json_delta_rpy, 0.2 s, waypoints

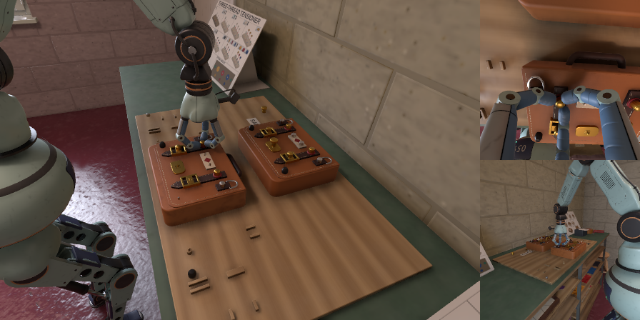R 345 -277 76, 0 -1 -100, -72 -70 1, 15, tips 0 -15 132, 14 3 132, -10 13 132. Base. Camera 22 -775 503, 52 57 -63, 75 -66 3

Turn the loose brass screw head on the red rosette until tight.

{"arm": {"position": {"x": -0.2, "y": 0.9, "z": 0.0}, "rotation": {"roll": 0.3, "pitch": 0.0, "yaw": 9.6}, "grip": 0.13, "thumb": {"thumb_x": 0.0, "thumb_y": -1.7, "thumb_z": 0.0}, "index": {"index_x": 0.6, "index_y": 0.6, "index_z": -0.2}, "middle": {"middle_x": -2.1, "middle_y": 1.3, "middle_z": 0.1}}, "base": {"forward": 0.2, "left": 0.2, "turn_left": 0.0}}
